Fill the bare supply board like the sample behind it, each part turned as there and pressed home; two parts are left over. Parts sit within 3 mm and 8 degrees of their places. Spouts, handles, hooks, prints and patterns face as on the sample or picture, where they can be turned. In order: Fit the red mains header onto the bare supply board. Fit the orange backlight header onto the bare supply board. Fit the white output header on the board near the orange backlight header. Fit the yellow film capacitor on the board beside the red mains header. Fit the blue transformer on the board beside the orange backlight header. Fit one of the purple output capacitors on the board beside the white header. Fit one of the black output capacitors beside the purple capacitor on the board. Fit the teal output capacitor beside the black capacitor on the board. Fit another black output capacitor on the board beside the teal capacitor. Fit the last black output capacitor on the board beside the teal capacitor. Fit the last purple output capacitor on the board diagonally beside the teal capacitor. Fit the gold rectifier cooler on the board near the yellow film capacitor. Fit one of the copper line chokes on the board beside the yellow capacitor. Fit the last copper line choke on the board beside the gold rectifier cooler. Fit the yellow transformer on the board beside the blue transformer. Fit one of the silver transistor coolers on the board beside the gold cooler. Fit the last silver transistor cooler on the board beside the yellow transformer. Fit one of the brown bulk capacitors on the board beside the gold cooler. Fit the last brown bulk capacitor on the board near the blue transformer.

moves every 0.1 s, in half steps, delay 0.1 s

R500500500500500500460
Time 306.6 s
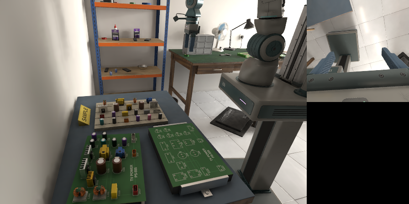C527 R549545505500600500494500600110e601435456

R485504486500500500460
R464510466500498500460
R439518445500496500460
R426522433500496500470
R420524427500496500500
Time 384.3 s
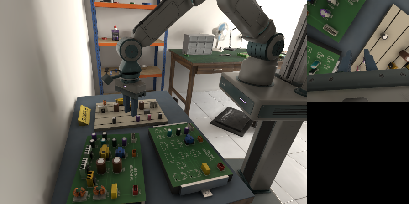C527 R477587392501600499434501575027e546480418

R412532535500570500500
R437544526499562501500
R465538514500546503500
R487520505
R499504499500506500500
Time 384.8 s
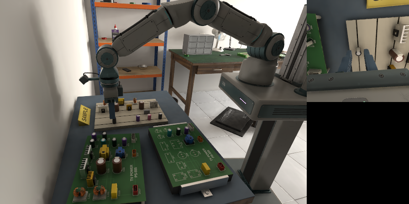C527 R463595398501600499475501597027e538496418

hold
hold
R506502503
R513506504
R510516504
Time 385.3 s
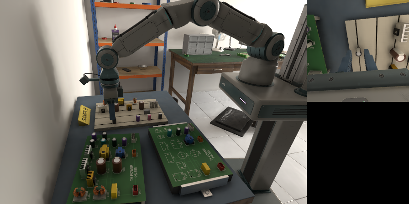C527 R464596398501600499475501597027e539495418

R504524501
R501526501
R500520500
R500512500
R500506500500500500473
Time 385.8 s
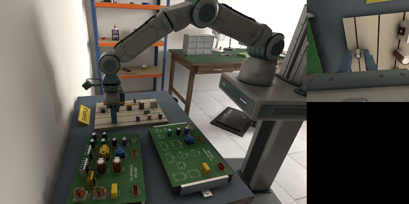C527 R464601398501600499475501597027e538498418

hold
hold
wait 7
R500494500
R500474500500508500500
R506450497500520500500
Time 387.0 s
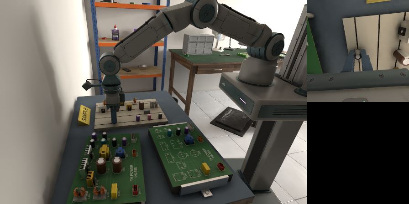C527 R464599399501600499477501597014e538496418

R528434485501544501500
R554434472501564501500e553426459
R575450458500576500500e564428447
R586468452500578500500
R591484451501578499500
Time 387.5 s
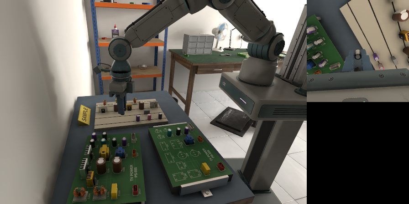C527 R479585391499600499531501595014e551480408

R595492449501578499500
R595498449499580499500
R593502451499580499500
R589514452501578499500
R582528454501574499500
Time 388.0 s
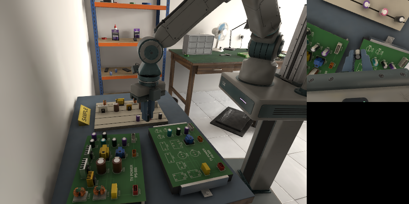C527 R503585378500600500586500552014e569471395

R554544469500552500500
R525548488500528500500
R507534498
R501512499499504499500
hold
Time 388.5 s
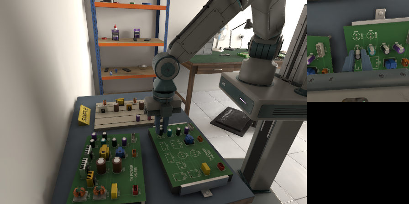C527 R511594374501600500596499528014e572474389

R499500501500500500500
hold
R499504501
R497508503499502501500
R497512503
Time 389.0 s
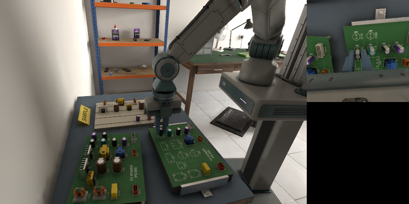C527 R510595375500600500596500527014e572475389

R500512503
R501510499
R501510499
R500514500
R500514500
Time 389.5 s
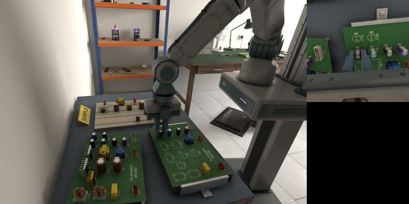C527 R510597375500600500596500527014e571476389

R500518500
R499502499
R500502500
hold
hold
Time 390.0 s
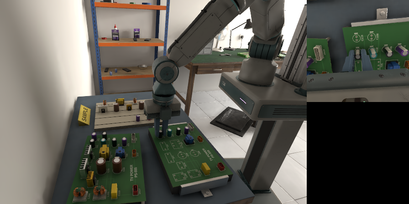C527 R510597375500600500596500527014e571476389

hold
hold
R500500500
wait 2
R500498500500500500510
R500498500500500500507
hold
R500500500
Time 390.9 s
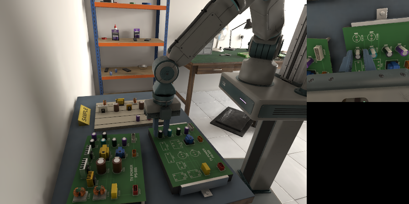C527 R510597375500600500596500527021e571476389

hold
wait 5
R500484500
R500458500
R500446511500482500500
R499456533500448500500
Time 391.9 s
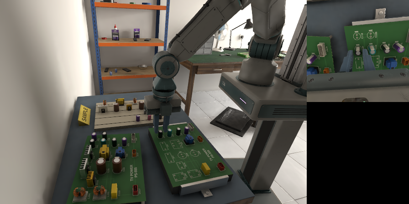C527 R510590375500600500595500531021e573472391

R499474557500422500506
R498488575500412500500
R500498588500408500500
R500502591500408500500
R500510591500408500500
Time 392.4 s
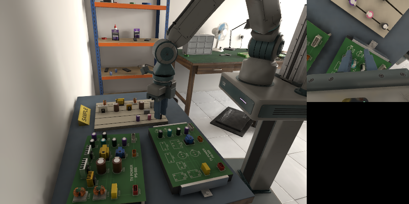C527 R510587394500600499547501588027e567462408

R500520588500408500500
R499530574500412500500
R500538550500422500500
R499534524500444500500
R500518508500472500500
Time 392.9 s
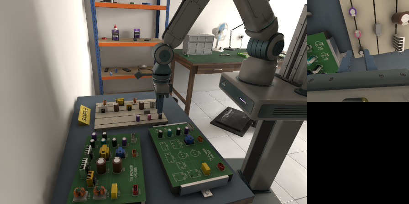C527 R509594410501600499478501598027e558463423

hold
hold
hold
R506504505
R513508510501500501500
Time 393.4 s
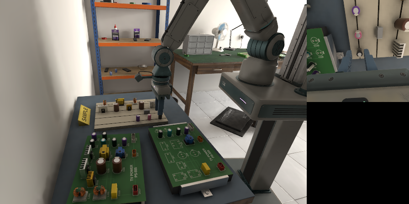C527 R510595410500600499475501597027e557463423

R510516507
R503524503
R500528500
R500522500
R500512500
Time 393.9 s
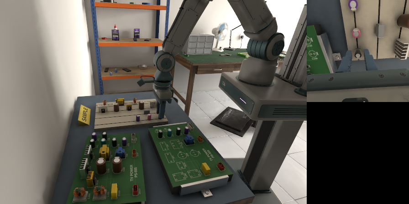C527 R511600411500600499475500597027e555466423

R500504500500500500473
hold
hold
hold
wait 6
R500496500
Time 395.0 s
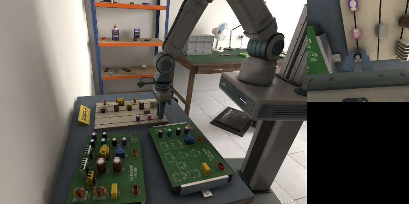C527 R511601411500600499475500597014e555466423

R501478501500494500500
R500458500500482500500
R501444493500458500500
R504444484500434500500
R508450469501422499500
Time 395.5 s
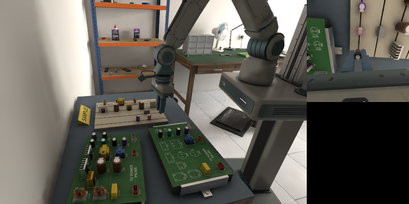C527 R511591410500600499449501586014e560460426

R509460456501420499500
R508474445500420500500
R510486440500418500500
R511496439500420500500
R511506439500420500500
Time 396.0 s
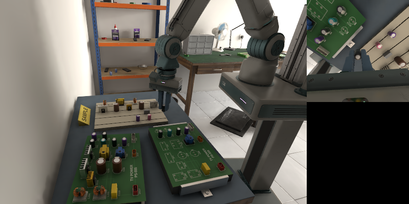C527 R514584396501600500404501530014e561458427

R510518443500420500500
R509528450499424501500e481524482
R505540466499448501500e480528481
R502544483500472500500
R501530496500490500500
